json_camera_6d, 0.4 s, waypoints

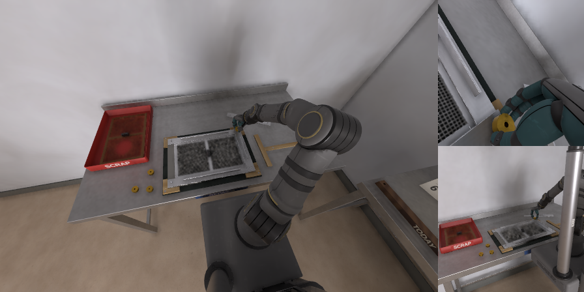R 101 -96 794, 0 58 82, -48 -72 51, 21, tips 13 21 105, 20 55 105, 6 56 106. Base. Head -12 54. Camera 629, 0 -58 -81
{"arm": {"position": [0.101, -0.096, 0.794], "rotation": [-0.880, 0.388, -0.275, -0.475, -0.718, 0.508], "gripper": 0.021, "thumb": [0.013, 0.021, 0.105], "index": [0.020, 0.055, 0.105], "middle": [0.006, 0.056, 0.106]}, "base": [0.000, 0.000, 0.000], "head": [-0.202, 0.950]}

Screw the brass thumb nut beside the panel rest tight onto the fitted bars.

{"arm": {"position": [0.076, -0.116, 0.809], "rotation": [-0.877, 0.393, -0.277, -0.481, -0.715, 0.507], "gripper": 0.028, "thumb": [0.014, 0.019, 0.104], "index": [0.020, 0.060, 0.105], "middle": [0.006, 0.061, 0.105]}, "base": [0.000, 0.000, 0.000], "head": [-0.203, 0.949]}
